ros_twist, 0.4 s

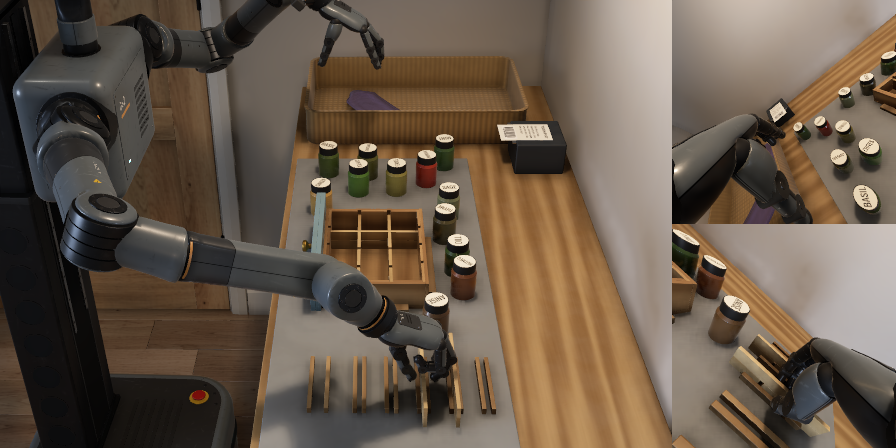R 661 -426 49, 11 1 -99, 98 15 11, 18, tips 17 29 124, 25 64 125, 6 64 124, -13 40 66. L 518 315 256, 0 0 -100, -100 0 0, 96, tips 17 13 122, 29 -106 123, 6 -107 125, -18 -107 121. Camera 599 -1515 1034, -5 84 -55, 100 5 -2

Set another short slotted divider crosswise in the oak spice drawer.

right_twist: {linear: {x: 0.001, y: -0.001, z: -0.008}, angular: {x: -0.02, y: 0.02, z: -0.02}}
right_gripper: {position: 0.018}
right_thumb: {thumb_x: 0.000, thumb_y: 0.000, thumb_z: 0.000}
right_index: {index_x: 0.000, index_y: 0.000, index_z: 0.000}
right_middle: {middle_x: 0.000, middle_y: 0.000, middle_z: 0.000}
right_ring: {ring_x: 0.000, ring_y: 0.000, ring_z: 0.000}
left_twist: {linear: {x: 0.000, y: 0.000, z: 0.000}, angular: {x: 0.00, y: 0.00, z: 0.00}}
left_gripper: {position: 0.096}
left_thumb: {thumb_x: 0.000, thumb_y: 0.000, thumb_z: 0.000}
left_index: {index_x: 0.000, index_y: 0.000, index_z: 0.000}
left_middle: {middle_x: 0.000, middle_y: 0.000, middle_z: 0.000}
left_ring: {ring_x: 0.000, ring_y: 0.000, ring_z: 0.000}
